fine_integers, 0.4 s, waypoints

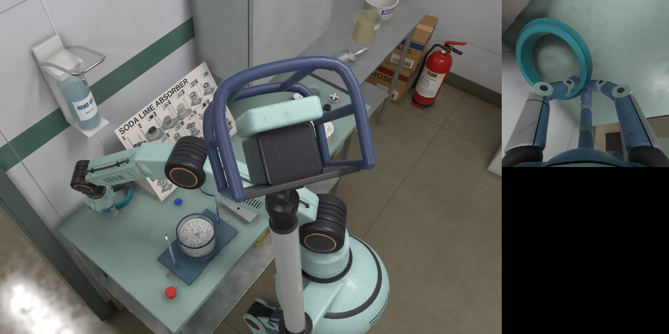R 604 254 43, 15 -12 -98, -48 86 -18, 9, tips 0 -18 147, 8 6 144, -7 6 145. Base. Camera -225 551 1283, 37 -47 -80, -78 -62 0
60426,25386,4298,-7744,29141,-2328,897,0,-1810,14706,751,624,14450,-736,615,14463,0,0,0

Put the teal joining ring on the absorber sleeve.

57464,27220,9101,-7715,29093,-2355,0,0,-15,13808,49,-685,13740,-144,-595,13862,-39,-7,2
